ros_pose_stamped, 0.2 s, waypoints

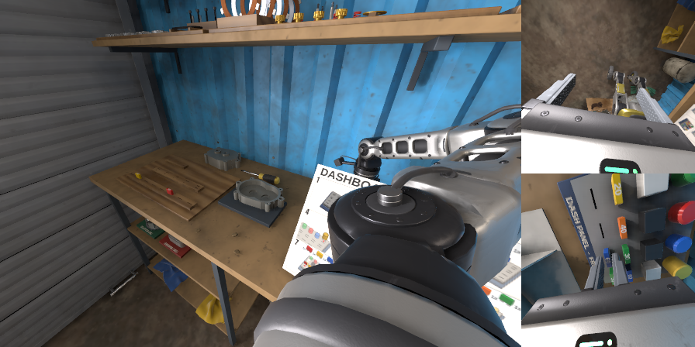R 82 -666 71, 0 0 -100, -1 -100 0, 16. L 340 300 354, 0 0 -100, 0 -100 0, 110. Base. Head -58 32. Camera 87 -76 506, 45 -72 -53, -85 -53 0
right_pose: {position: {x: 0.0818, y: -0.6655, z: 0.0715}, orientation: {x: 1.000, y: -0.006, z: 0.001, w: 0.000}}
right_gripper: {position: 0.0159}
left_pose: {position: {x: 0.3396, y: 0.3004, z: 0.3541}, orientation: {x: 1.000, y: 0.000, z: 0.000, w: 0.000}}
left_gripper: {position: 0.1100}
base: {forward: 0.0000, left: 0.0000, turn_left: 0.000}
head: {pan: -1.013, tilt: 0.559}

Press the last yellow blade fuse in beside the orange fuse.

right_pose: {position: {x: 0.0942, y: -0.6684, z: 0.1015}, orientation: {x: 1.000, y: -0.006, z: 0.001, w: 0.000}}
right_gripper: {position: 0.0209}
left_pose: {position: {x: 0.3396, y: 0.3005, z: 0.3542}, orientation: {x: 1.000, y: 0.000, z: 0.000, w: 0.000}}
head: {pan: -1.011, tilt: 0.559}
